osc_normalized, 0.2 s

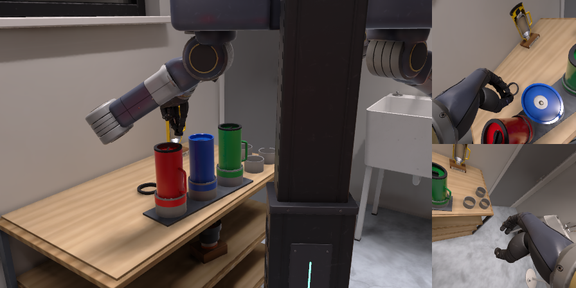R 476 -184 361, 0 0 -100, 96 28 0, 43, tips 15 17 124, 24 76 125, 6 76 125, -10 40 66, -22 39 59. L 405 339 266, 0 -1 -100, -75 -66 1, 6, tips 13 -35 124, 23 -57 126, 6 -54 123, -10 -43 56, -22 -42 51. Base. Camera -827 140 615, 95 6 -31, 6 -100 -1

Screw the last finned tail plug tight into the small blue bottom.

[0.000, 0.000, 0.000, 0.000, 0.000, 0.000, 0.09, 0.000, 0.000, 0.000, 0.000, 0.000, 0.000, 0.000, 0.000, 0.000, 0.000, 0.000, 0.000, 0.000, 0.000, 0.000, 0.034, -0.259, 0.060, 0.019, -0.006, -0.023, 1.00, 0.000, 0.000, 0.000, 0.000, 0.000, 0.000, 0.000, 0.000, 0.000, 0.000, 0.000, 0.000, 0.000, 0.000, 0.000, 0.000, 0.000, 0.000]
